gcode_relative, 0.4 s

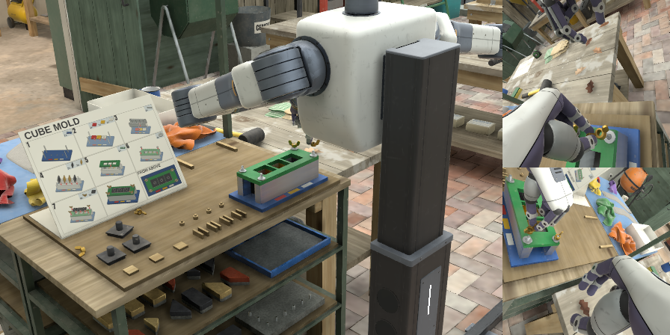R 398 -376 203, 0 0 -100, 74 67 0, 35, tips 15 22 125, 24 71 125, 6 72 125, -10 40 66, -22 39 60. L 385 -189 151, 0 1 -100, -60 80 0, 0, tips 15 -39 124, 16 -53 126, 7 -45 64, -10 -41 58, -21 -41 53. Base. Camera -837 1092 861, 69 -59 -41, -67 -75 -4

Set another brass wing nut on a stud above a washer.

T1 G91 G1 X0.0 Y0.0 Z0.0 A0.0 B0.0 C0.0 S34.9
T2 G91 G1 X1.4 Y-1.0 Z-1.9 A-3.4 B0.1 C-1.1 S0.0
